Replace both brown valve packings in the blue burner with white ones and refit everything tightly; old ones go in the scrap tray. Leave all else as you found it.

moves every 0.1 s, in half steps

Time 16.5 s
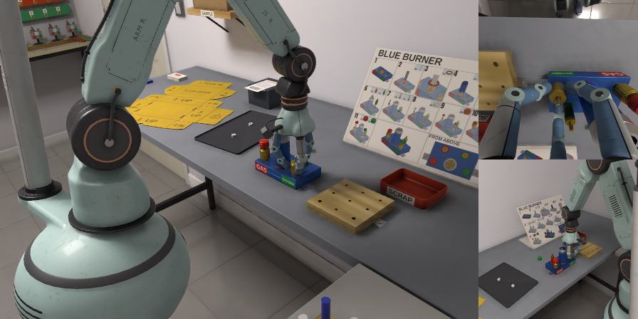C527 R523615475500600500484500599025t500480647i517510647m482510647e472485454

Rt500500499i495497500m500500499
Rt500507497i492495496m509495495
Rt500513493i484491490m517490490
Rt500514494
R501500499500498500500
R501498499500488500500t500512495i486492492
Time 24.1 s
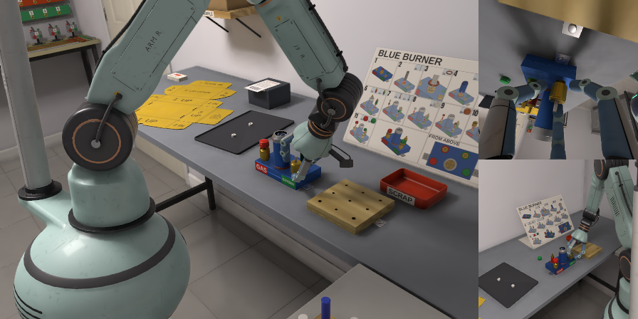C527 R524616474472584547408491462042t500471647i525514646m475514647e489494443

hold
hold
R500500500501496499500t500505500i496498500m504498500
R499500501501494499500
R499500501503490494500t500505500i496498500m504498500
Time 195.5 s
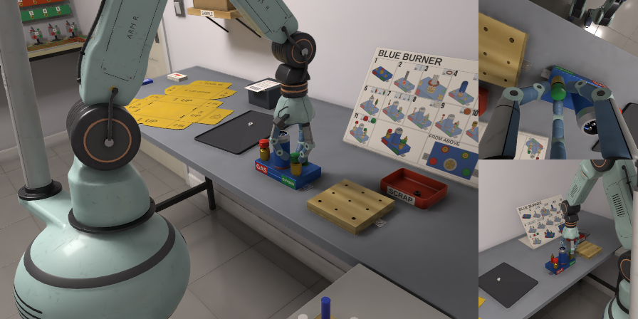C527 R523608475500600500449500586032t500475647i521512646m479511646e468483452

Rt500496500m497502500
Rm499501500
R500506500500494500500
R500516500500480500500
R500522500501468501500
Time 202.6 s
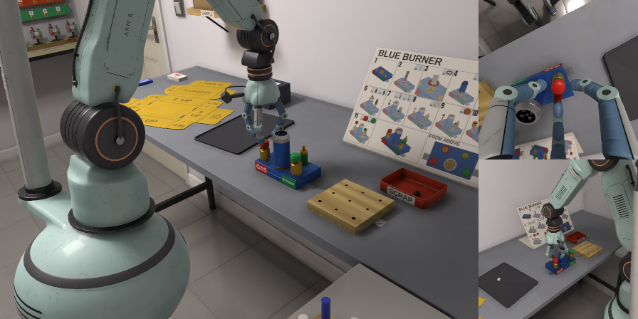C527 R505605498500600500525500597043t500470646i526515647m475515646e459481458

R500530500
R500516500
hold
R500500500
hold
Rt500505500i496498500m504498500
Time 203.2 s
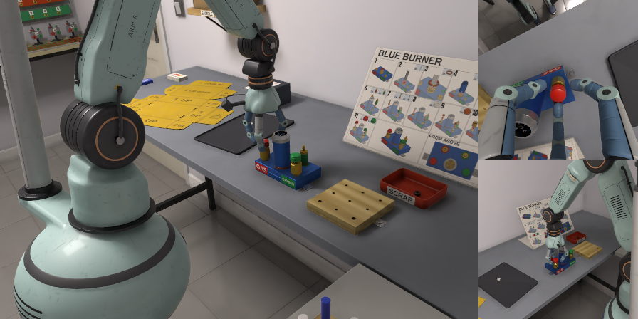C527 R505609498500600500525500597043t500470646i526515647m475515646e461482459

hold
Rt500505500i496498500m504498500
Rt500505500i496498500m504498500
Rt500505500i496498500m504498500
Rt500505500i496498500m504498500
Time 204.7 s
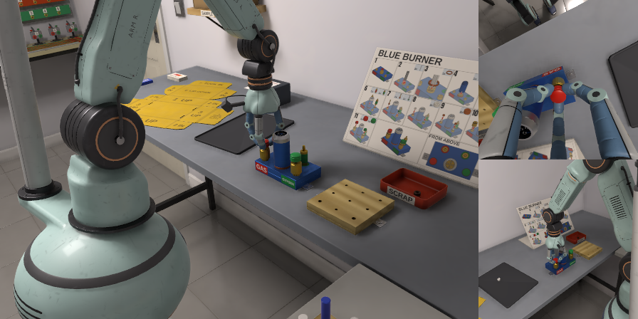C527 R505609498500600500525500597016t500484645i514507645m486509645e461482460

R501494501
R501492501
R501488501
R501490501t500540467i454478448m544471446
R501490501
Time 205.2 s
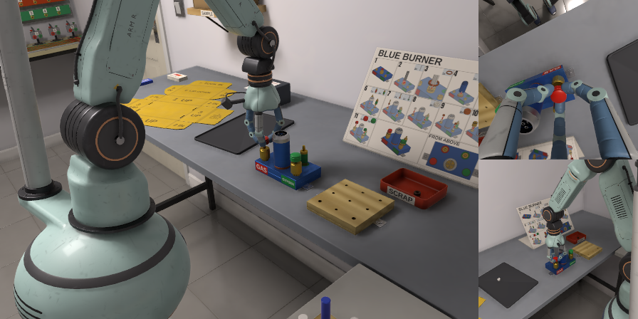C527 R505607498500600500525500597016t500485645i515505645m487511645e460482459

R501490501
R500492500
R499490499
R499490499i453479447m543470446
R500492500
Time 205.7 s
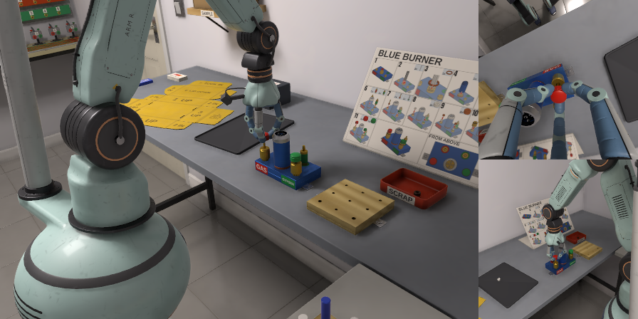C527 R505604498500600500525500597016t500485645i515506645m486510645e459481457

R500492500
hold
Ri454479448m544471447
hold
hold
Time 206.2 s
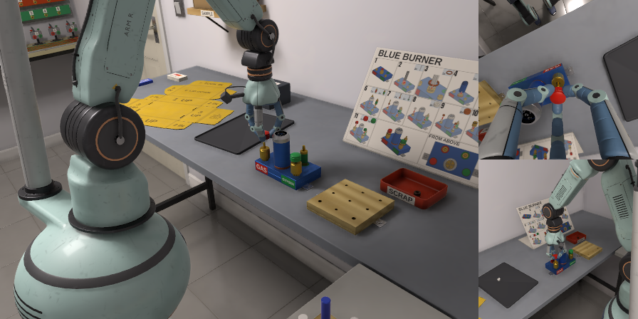C527 R505603498500600500525500597016t500485644i511509644m483508646e459480457

R501478501t500536473i459478458m545475454
R509454503t500527482i478475477m551487460
R533446506t500504499i499477498m543502475
R560458513t500495507i504480502m536506483
R580494518t500493508i508481505m533508488
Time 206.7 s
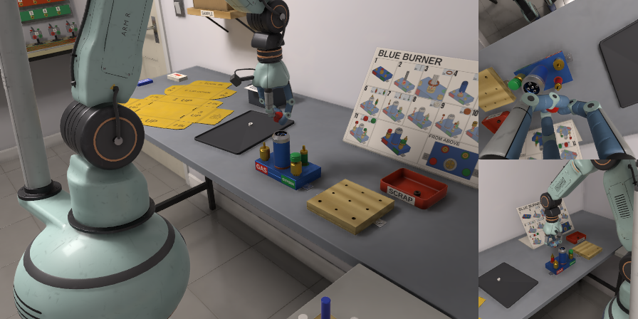C527 R514593500500600500525500597023t500510632i486515632m475487644e458480455

R587530519t500489510i512484506m531510491
R590550519t500487511i515485508m528511494
R588554518i513486506m530510492
R585558518t500490507i511486504m532509491
R581562517
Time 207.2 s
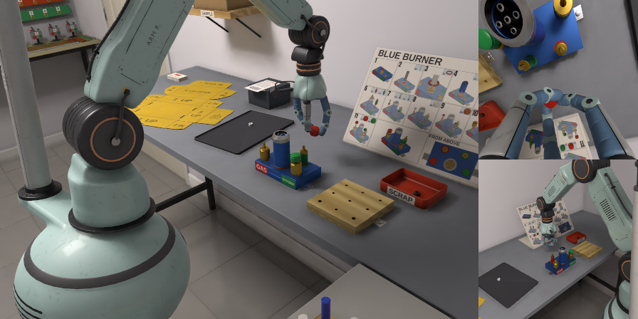C527 R535605504499600500525501597014t500500641i495509640m467493649e477493465

R567570514
R551576510i505492500m535503489
R526568505i505493501m535503490
R507556501
R500538500i504495500
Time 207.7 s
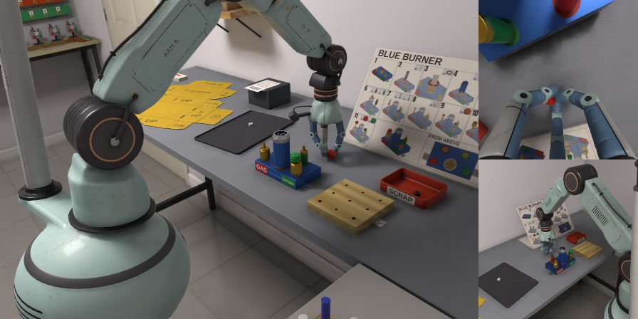C527 R546624507500600500525500597001t500492645i499503641m487506647e489507471

R500522500t500506497i504498501m521491490
R500512500t500506497i500497499m511495494
Rt500502501i505501505m503500501
hold
Rt500503501m503500501
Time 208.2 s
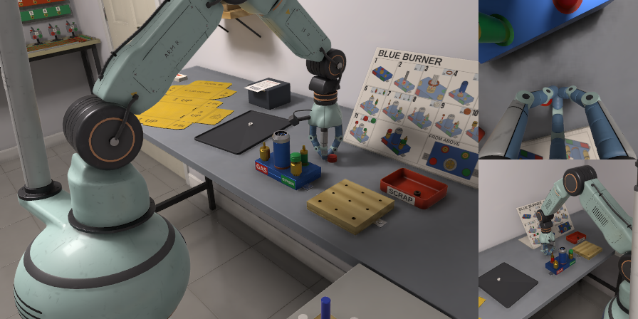C527 R546626507500600500525500597001t500492647i505505646m491504647e490508472

R500502500t500494500i509503501m495505500
R499486501t500477499i518509500m482512499
R497462500t500473499m479513499
R489430497500502500500t500484500i512507501m487508500
R477414495500506500500t500498501m496502501
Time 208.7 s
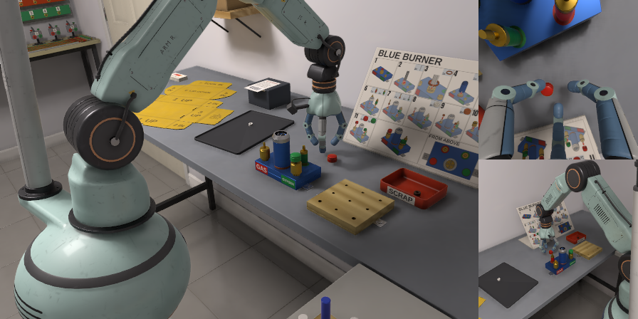C527 R545617507500600500526500597042t500468646i522513646m474515646e487503470

R455416490500512500500t500503501m501499501
R433426486500518500500t500503500
R413436483499522501500
R406448482499524501500
R403452479500526503500
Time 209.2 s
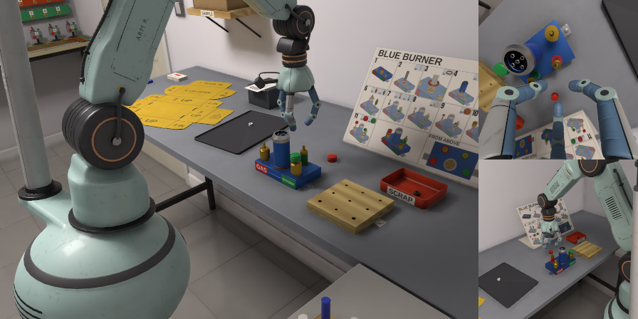C527 R524597502501600500543499590040t500472647i524514647m475514647e469486461

R403460479500526503500
R409490482499524501500
R420524485499520501500
R452554490499512501500
R477570495500506500500
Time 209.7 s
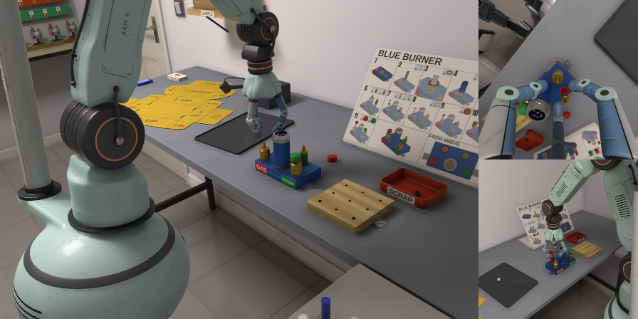C527 R505602498501600500558500581040t500472647i524514647m475514647e457479456

R496570499
R499560499
R500548500
R500536500
R500520500
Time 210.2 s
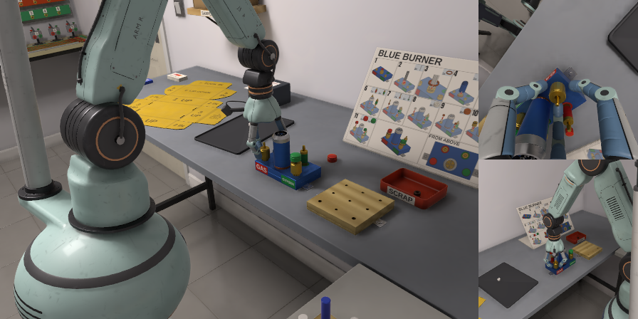C527 R505615498500600500559500581040t500472647i524514647m475514647e464485462

hold
hold
R500498497t500505500i495497500m505497500
hold
Rt500505500
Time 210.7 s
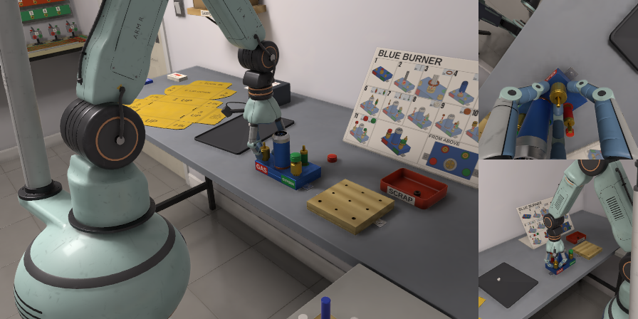C527 R505615498501600500559500581032t500476647i520512647m479512647e464485462

Rt500505500i495497500m505497500
Rt500505500i495497500m505497500
Rt500505500i495497500m505497500
Rt500505500i499499500m505497500
Rt500506498i492495496m508495496
R500500500t500512494i483490490m516491490
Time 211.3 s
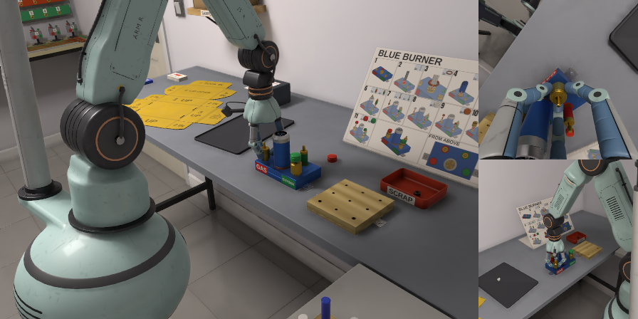C527 R505615498501600500559500581022t500481647i516510647m484509647e464485462

R500500500499498501500m516491490
R500500500500488500500t500511494
R500498500501472501500
R500498500501446501500m515492492
R500498500500426500500
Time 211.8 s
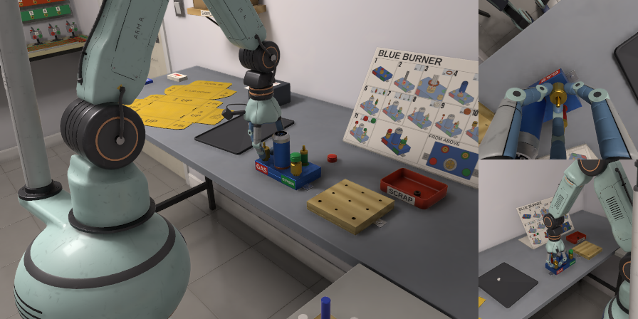C527 R505615498500600500532500595020t500482646i516509647m484509646e465485462

R500498500500416500500
R500498500500420500500t500513494i483489490m517491490
R500498500500452500500t500515493i481488489m519490489
R500498500500482500500t500516492i479487487m521489487
hold
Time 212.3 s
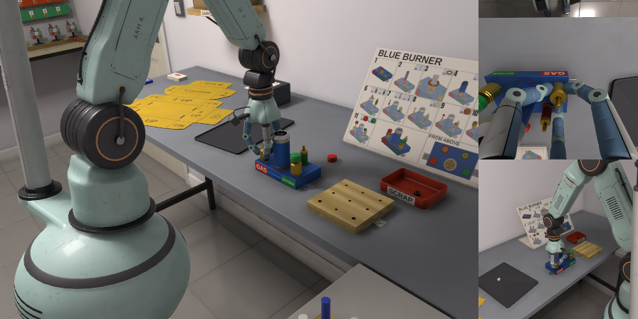C527 R505615498500600500486500599020t500482646i516509646m484509646e465485462

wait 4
R499496499
hold
hold
R497498500488500489500t500515493i481489489m519490489
R496498502477500478500t500512494i484491491m516492491
R494498503471500472500t500510495i486491492m514492492
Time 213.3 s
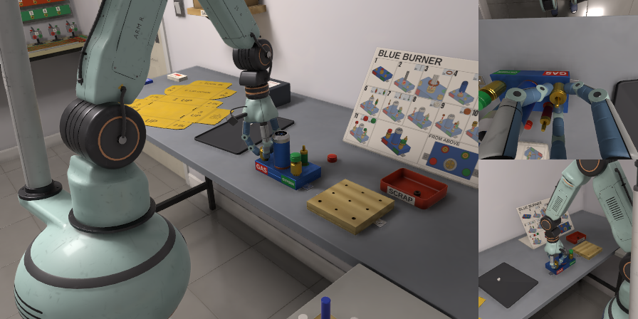C527 R505615498508599492487509599020t500482646i515509646m484509646e463485464

R494498503473500471500t500509496i488492494m512493494
R496500504473500471500t500508496i490493495m512494494
R497502503473500471500t500508496i491494496m511494494
R497502503473500471500t500508497i492495497m511495495
R499502501471494475500t500508496i492495497
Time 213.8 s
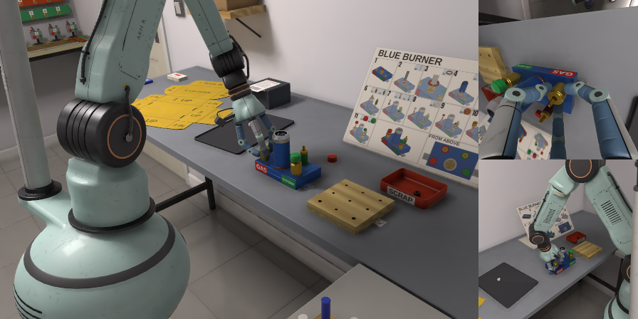C527 R504615498533589468493536593022t500480647i515510645m483510647e459489475

R501502501469464498500t500508496i493495497m510495495
R503502500464434523500
R503502497461420535500i493494498m509495496
R501502499461416538500
R501502499460416539500i492493497m507496497
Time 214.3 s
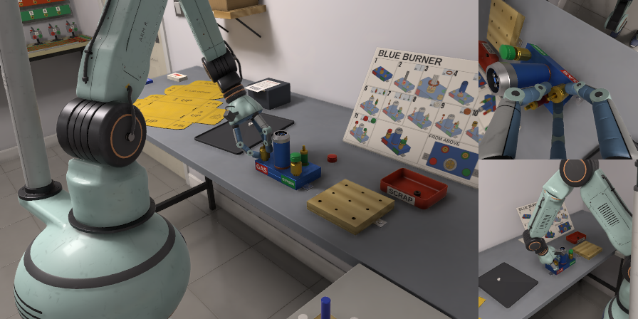C527 R504615498539584462448554566024t500479647i517511646m484509646e459491478

R500502497460416539500
R500502497461416540500i492492496m507498498
R500504497461418540500
R500504494460418539500
R500504494460418539500i492491495m510500497
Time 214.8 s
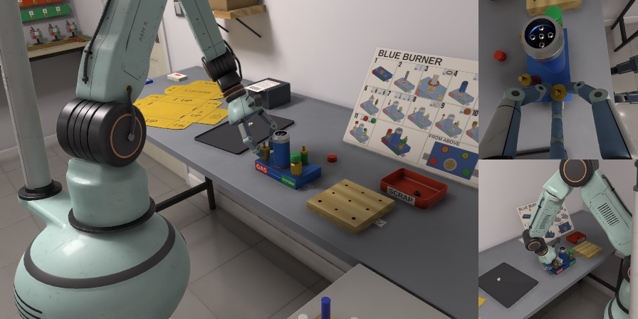C527 R504615499540584463408534479024t500480646i517511648m481508646e458491478

R500504494460418539500
R500502494460418539500
R501500496458416540500t500506498i492489495m512502497
R501500496461416540500
R501500496461416540500
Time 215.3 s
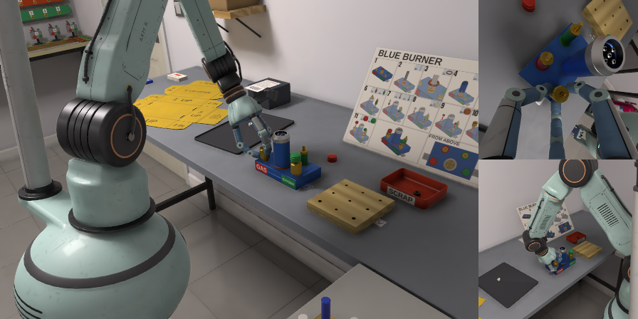C527 R504615499540584462448487416024t500482645i519511648m482508646e459491478

R501500496461422538500
R500500497475452523500
R500502497490482510500t500505498i490492494
hold
hold
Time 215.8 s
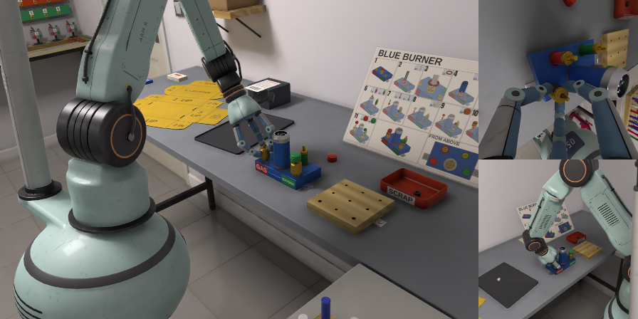C527 R504615499540584462486465407023t500482645i519509648m485512646e458491478

R500502497500502500500t500504499i491495496m506497498
R500502497501504499500t500501500i497498499m502499499
R499502499503510497500t500499500i501500500m499501500
R499502499506516494500t500497500i503501500m497502500
R499502499514530488500t500495500i504502500m495503500
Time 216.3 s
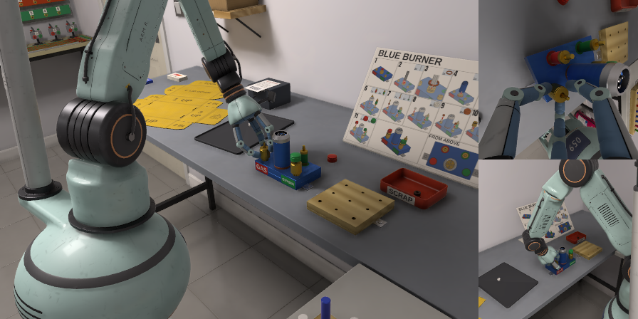C527 R504615499539584462476469408028t500479646i521510648m483513647e459491479

R500502500522544480500t500490501i507505499m492503500
R500500500530566468500i505504499m494501500
R500500500537584461500t500496501i502503499m496500500
R500500500543590458500
R500502500543592455500
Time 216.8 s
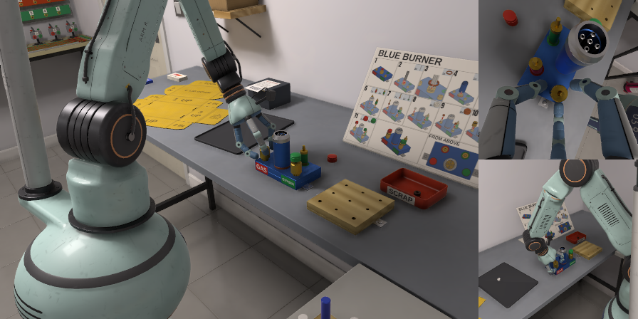C527 R504615499539584462418513444042t500471647i526515647m476515647e459491478

R500500500542592457500m499500500
R500500500544594457500
R500500500544594457500
R500500500542592457500
R500500500542594457500
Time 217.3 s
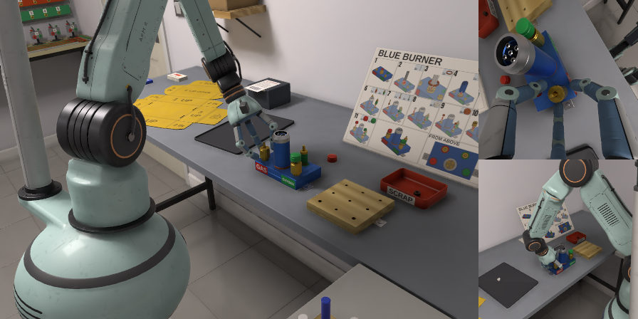C527 R504615498540584462423553536042t500471647i526515647m475515647e459491479

R500500500543594458500i499500500
R500500500543592458500
R500500500543594455500
R500500500542592457500
R500500500543592455500
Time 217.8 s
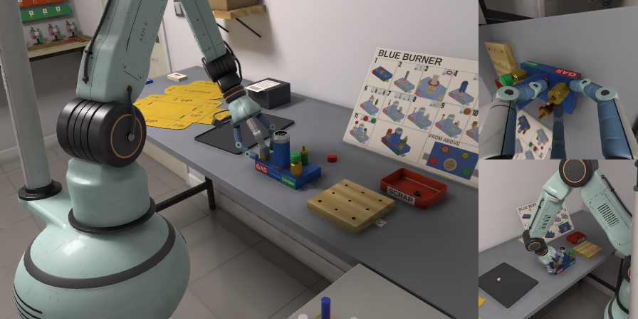C527 R504615498539584462494544590042t500471647i525515647m475515647e459491479

R500500500543594455500
R500500500544594457500
R500500500544592457500
R500500500543594455500
R500500500542592457500
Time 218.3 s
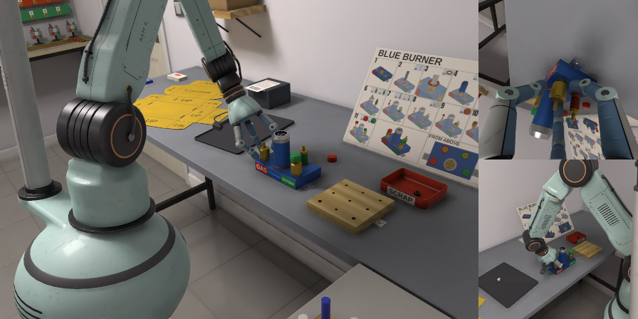C527 R504615498539584462576494565042t500471647i525515647m475515647e459491479

R500500500542588460500
R500500500526554475500
R500500500510520490500
hold
hold
hold
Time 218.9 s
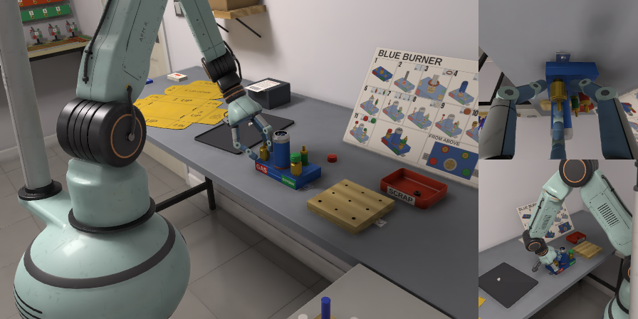C527 R504615499540584462591468525042t500471647i525515647m475515647e459491479

hold
R500502500
hold
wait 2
R501500499499498501500t500506500i495497500m504497500
R501500499497496503500
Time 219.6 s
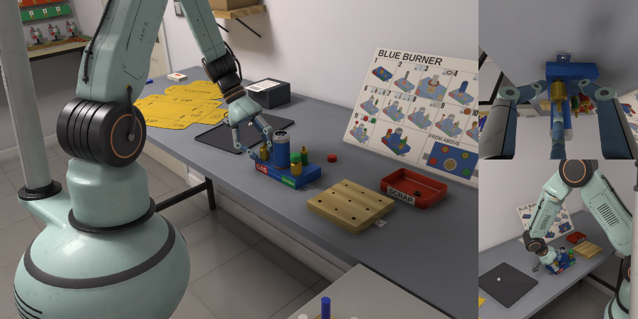C527 R504615498539584462591469527037t500474647i523514647m477514647e459491479

R501500499496492504500t500506500i495497500m505497500
R501500499493484507500t500506500i495496500m505497500
R500500500486470514500t500506500i495497500m505497500
R500500500479454522500t500506500i497498500m505497500
R500500500471434530500t500503499i496497498m503498499
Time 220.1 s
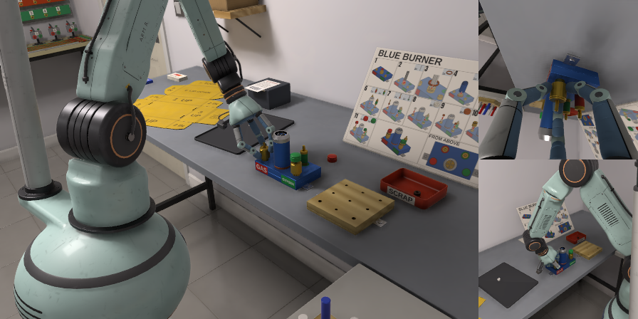C527 R504615498539584462582486555026t500480648i518512648m481510648e459491479

R500500500463416539500t500506497i492493496m508496496
R500500500457410542500t500507496i491491495m510496495
R500500497456408543500i493490495
R500500497456408543500t500508496m508498496
R500500497456408543500i495489496
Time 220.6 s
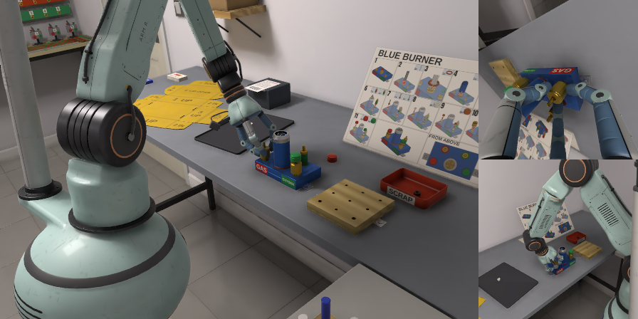C527 R504615499539584463519532593024t500479648i516513646m483509646e459491478

R500500497456406543500m506499498
R501500496456406543500i496488497
R501500499456406543500
R500500500457408542500i493494497m505496498
R500500500457408542500t500506497i495498499m503497499
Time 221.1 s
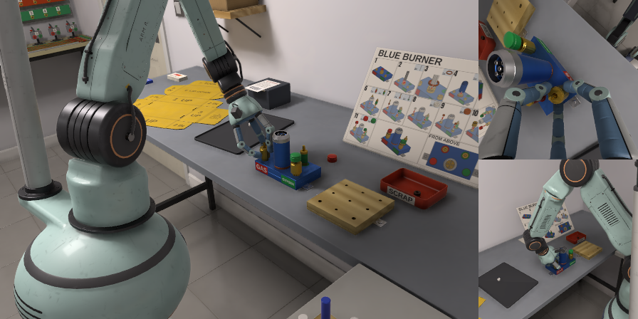C527 R504615498539584463426553542024t500480647i518507646m482510646e459491478

R500500500456406543500t500507497i494499499m504498499
R500502500456406543500i494498498m506498498
R499502499456408543500t500508497i493496497m508498498
R500502497456406543500i492495496
R500502497456406543500t500508496m509500498
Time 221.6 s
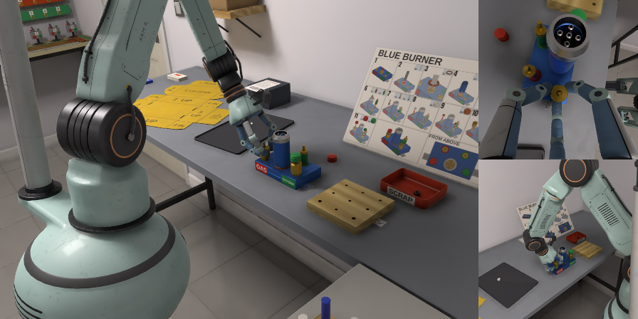C527 R504615499539584463415517450024t500481646i518510647m481508645e459491478

R500502497456406543500i491494495
R500502497456406543500t500507497m509501498
R500500497457408542500
R500500497460414539500
R500500497474444525500
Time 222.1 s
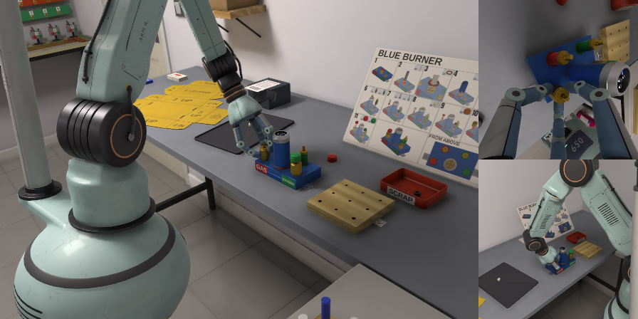C527 R504615499539584463482467407024t500482645i518511648m483511646e459491478

R500502497489480509500
hold
Rt500505498m507496497
Rt500504499i493494496m505497498
R500502497500502500500t500501500i498498499m502499500
R500502497501506499500t500499500i501501500m499501500
R499502499504510496500t500497500i503502500m497502500
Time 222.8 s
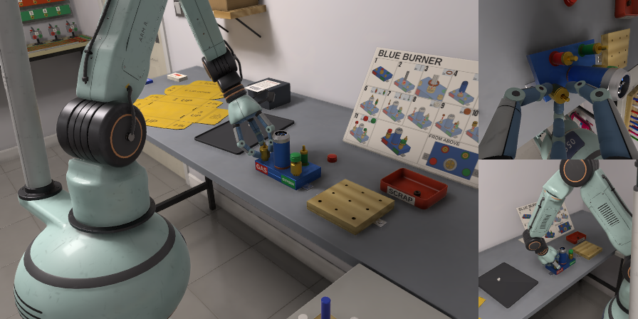C527 R504615499539584463486465407025t500481646i519512648m483511647e459491478

R499502499505518491500t500495500i504502500m495503500
R499502499512530487500t500491500i507504499m493503500
R500500500521546478500t500491500i505502499m495502500
R500500500530566468500t500495501i503501499
R499500501539584460500t500499501
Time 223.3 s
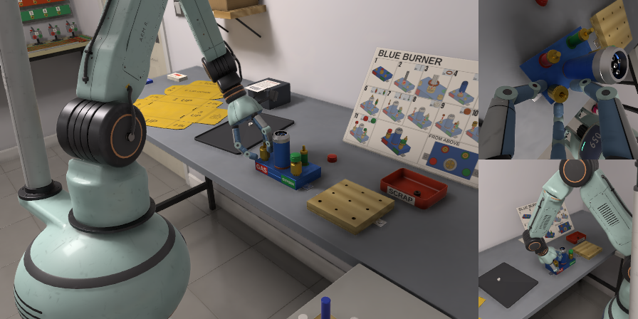C527 R504615498539584462448486416042t500471646i526515647m476514646e459491479

R500500500542590457500i499500500
R500500500544594457500
R500500500543592458500
R500500500542592457500
R500500500542592457500
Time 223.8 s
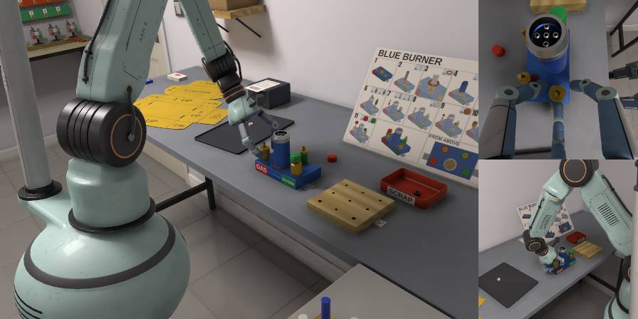C527 R504615498539584462408538489041t500471647i525515647m476515646e459491479

R500500500542592457500
R500500500544594457500
R501500501543592458500
R500500500543594455500
R500500500542592457500
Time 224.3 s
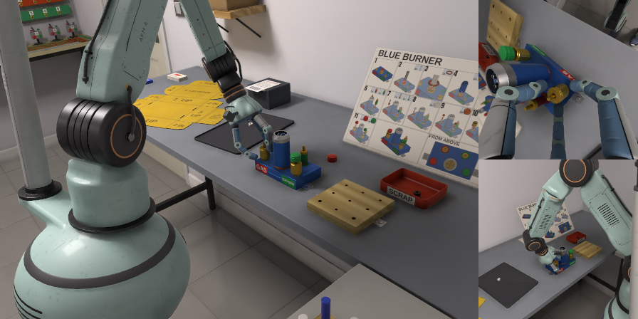C527 R504615498539584462457553573041t500471647i525515647m476515646e459491479

R500500500544594457500
R500500500543592458500
R500500500542592457500
R500500500543594455500
R500500500543594455500
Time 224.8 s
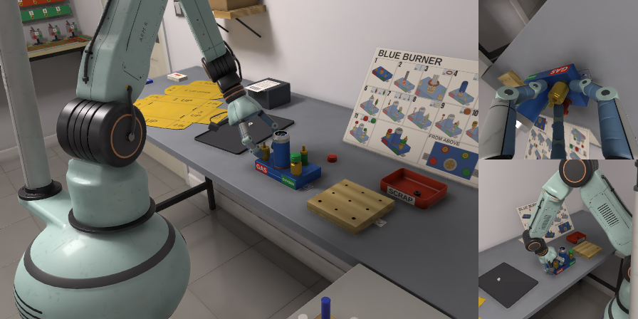C527 R504615498539584462549516586041t500471647i525515647m476515646e459491479

R500500500543592458500
R500500500544592457500
R500500500539586460500
R500500500525554474500
R500500500510520490500
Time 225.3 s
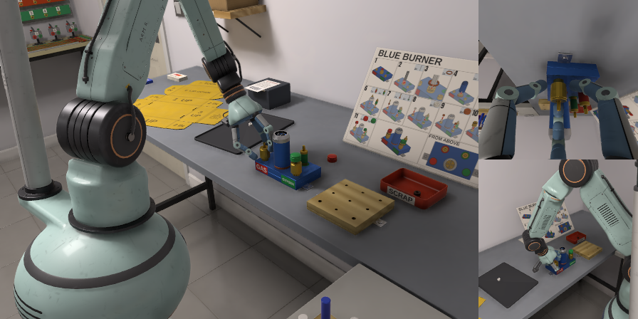C527 R504615498539584462591471529041t500471647i525515647m476515646e459491479

hold
hold
R500500500499496501500t500505500i496497500m504497500
R501500499497494503500
R501500499496490504500t500505500i496497500
